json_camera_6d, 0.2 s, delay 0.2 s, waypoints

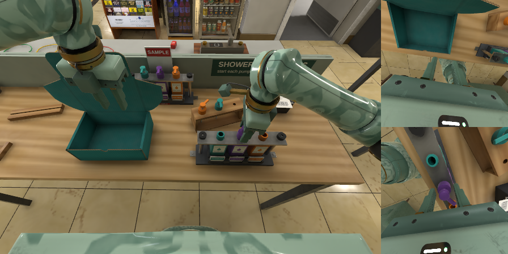R 160 13 473, 0 57 82, 17 -81 56, 44. L -192 -58 398, 0 57 82, 100 7 -5, 36. Base. Head 0 55. Camera 1353, 0 -57 -82
{"right": {"position": [0.160, 0.013, 0.473], "rotation": [-0.985, -0.143, 0.094, 0.172, -0.812, 0.558], "gripper": 0.044}, "left": {"position": [-0.192, -0.058, 0.398], "rotation": [0.091, -0.819, 0.567, 0.996, 0.073, -0.055], "gripper": 0.036}, "base": [0.000, 0.000, 0.000], "head": [0.001, 0.961]}

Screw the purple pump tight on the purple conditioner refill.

{"right": {"position": [0.161, 0.018, 0.481], "rotation": [-0.985, -0.143, 0.093, 0.170, -0.813, 0.557], "gripper": 0.008}, "left": {"position": [-0.192, -0.057, 0.398], "rotation": [0.095, -0.817, 0.569, 0.995, 0.080, -0.052], "gripper": 0.036}, "base": [0.000, -0.001, 0.000], "head": [0.011, 0.955]}
